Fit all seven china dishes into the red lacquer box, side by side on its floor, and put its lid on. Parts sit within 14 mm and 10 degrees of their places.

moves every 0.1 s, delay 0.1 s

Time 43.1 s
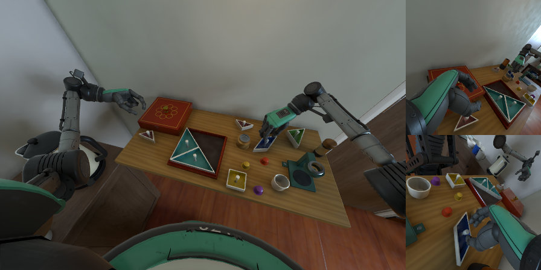C551 R574617344499600500402499479028t515526624i524569626m507569626r490541566l478540559e599567271 L432594362571557458449500414030t515476624i523431625m507431626r490459566l479461559e413579286 E508548

hold
R500500500i499498499m500498499
R500504500t500504501i499495500m500495500
R501508500t500504500i500495500m500495500
R501512500t500501500i501500500m500499500
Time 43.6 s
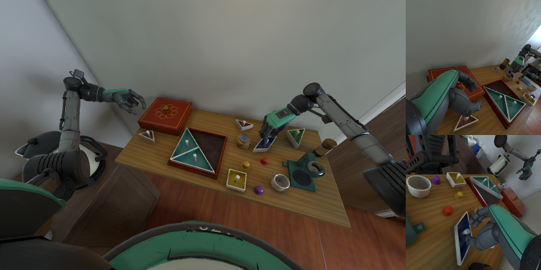C551 R574619345500600500402500479022t515528625i523565626m507565626r490541566l478540559e599568271 L432594362571557458449500414030t515476624i523431625m507431626r490459566l479461559e413579286 E508548

R500513500t501506499i500497499m500497499
R499511499t500501500i500499500m500499500
R500506499t500503500i499498500m500498500
R500503500t500499500m500501500
hold
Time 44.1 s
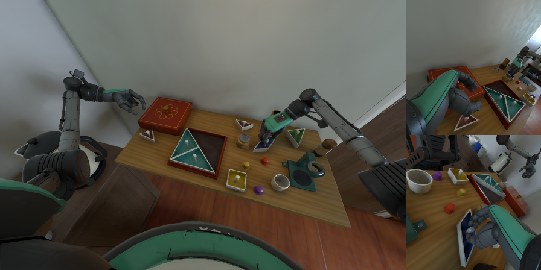C551 R574623345500600500402500479017t515531624i523563625m507563625r490541566l478540559e598569271 L432594362571557458449500414030t515476624i523431625m507431626r490459566l479461559e413579286 E508548

hold
Rt500502500i501498500m500497500
Rt500504500i501496500m500496500
Ri500496500m500495500
Rt500504500i500495500m500495500
Rt500503500i500495500m500495500
